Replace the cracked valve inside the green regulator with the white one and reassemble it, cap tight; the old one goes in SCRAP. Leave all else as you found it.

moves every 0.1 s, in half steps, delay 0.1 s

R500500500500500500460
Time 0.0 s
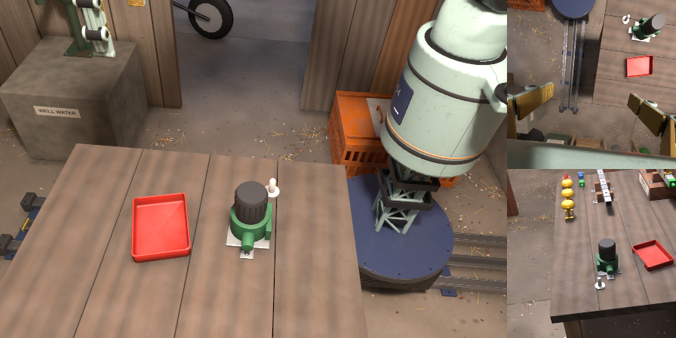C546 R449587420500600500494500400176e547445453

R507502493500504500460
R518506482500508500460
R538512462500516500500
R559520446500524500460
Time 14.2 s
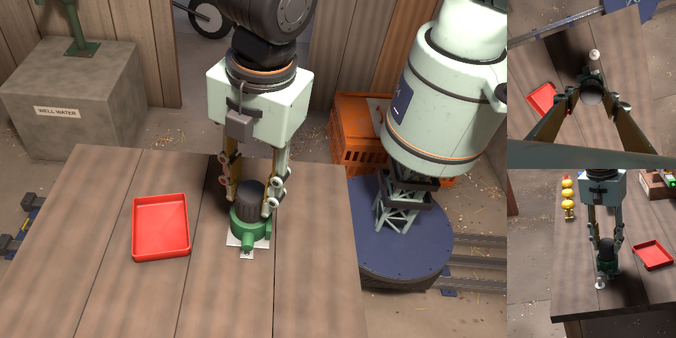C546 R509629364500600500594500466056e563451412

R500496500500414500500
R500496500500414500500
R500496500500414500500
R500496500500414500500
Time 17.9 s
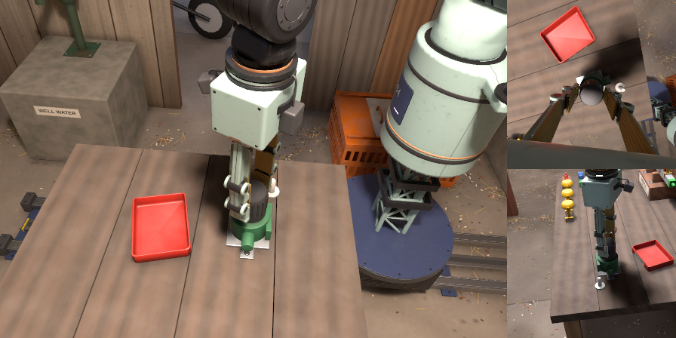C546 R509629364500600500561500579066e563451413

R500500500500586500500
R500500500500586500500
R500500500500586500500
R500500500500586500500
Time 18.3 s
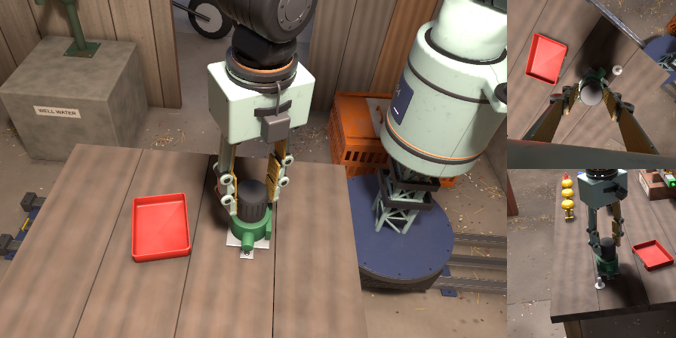C546 R509629364500600500596500528066e563451413

R500500500500586500500
R500500500500586500500
R500500500500586500500
R500500500500586500500
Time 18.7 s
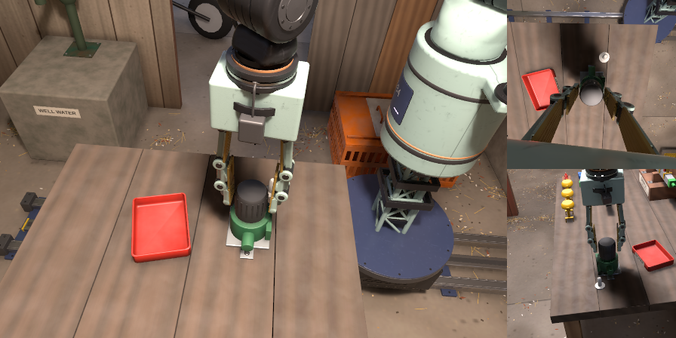C546 R509629364500600500595500468066e563451412

R500500500500586500500
R500500500500586500500
R500500500500586498500
R500500500500588498500
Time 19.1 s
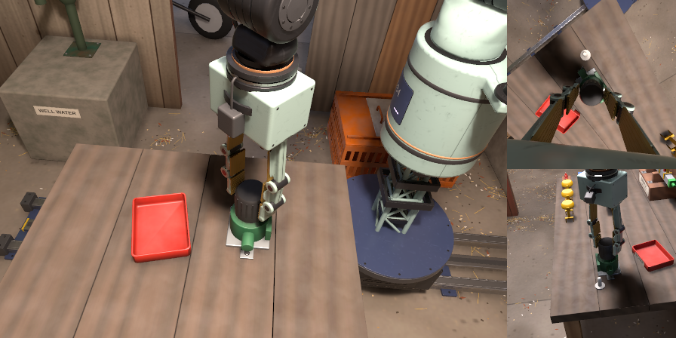C546 R509629364500600500558500419066e563451412

R500500500500586500500
R500500500500586500500
R500500500500586500500
R500500500500586500500
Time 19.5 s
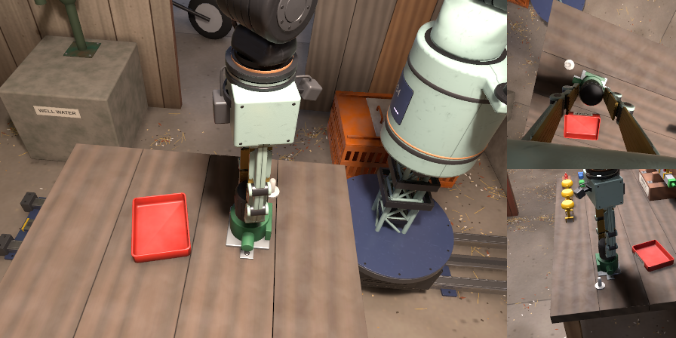C546 R509629364500600500500500400066e563451413

R500500500500586500500
R500500500500586500500
R500500500500588500500
R500500500500586500500
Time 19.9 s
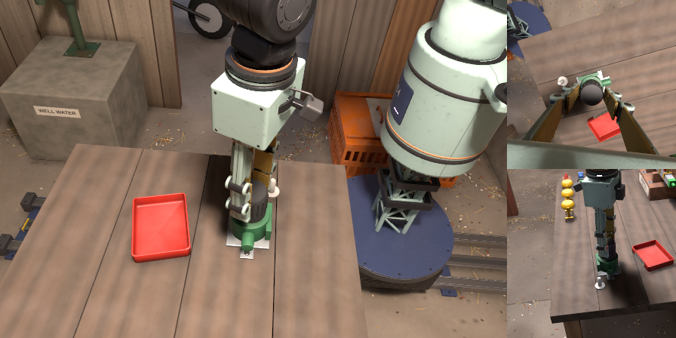C546 R509629364500600500442500419066e563451412

R500500500500586500500
R500500500500564500500
R500500500500532500500
R500500500
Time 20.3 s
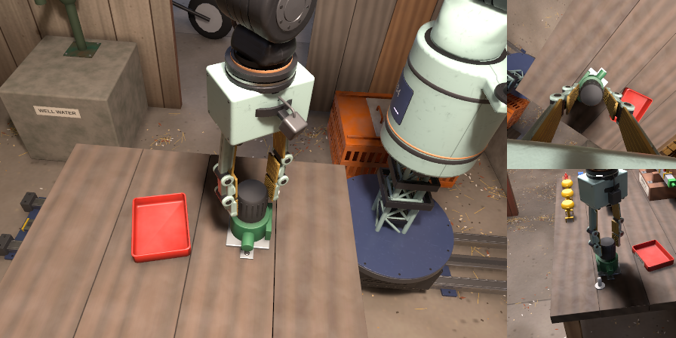C546 R509629364500600500409500458066e563451412

R500500500500500500477
hold
R500500500
hold
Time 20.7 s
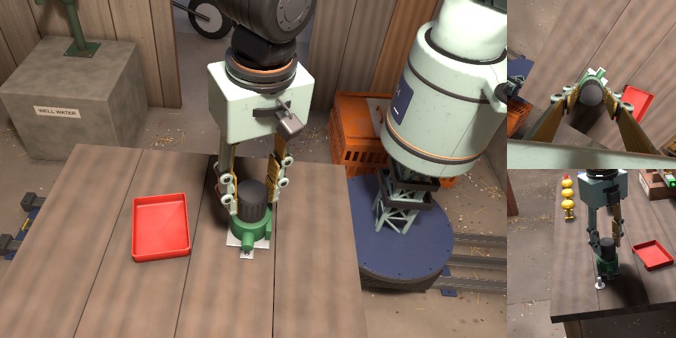C546 R509629364500600500409500460055e563451412

hold
R500500500500478500500
R500500500500444500500
R500498500500420500500
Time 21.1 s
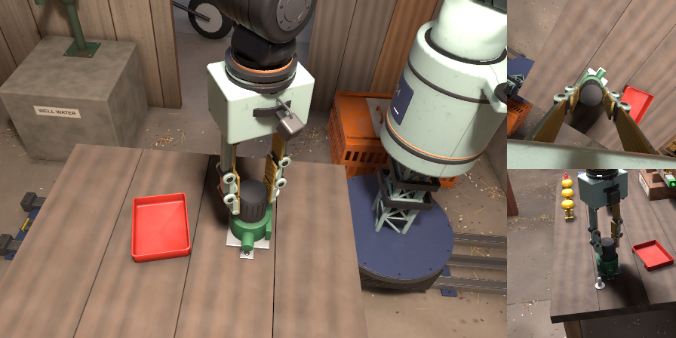C546 R509629364500600500413500450055e563451412

R500498500500414500500
R500498500500414500500
R500498500500414500500
R500498500500414500500
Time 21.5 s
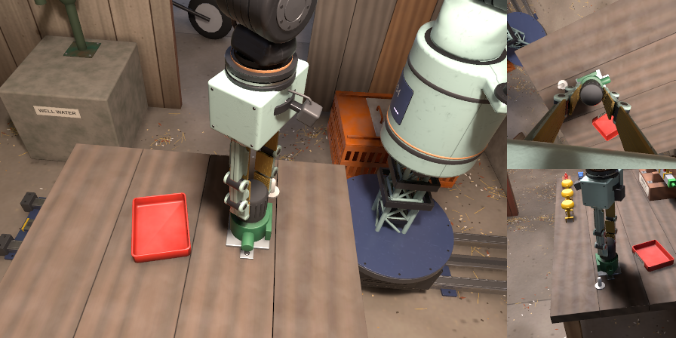C546 R509629364500600500458500409055e563451412

R500496500500412500500
R500496500500412500500
R500496500500414500500
R500496500500414500500
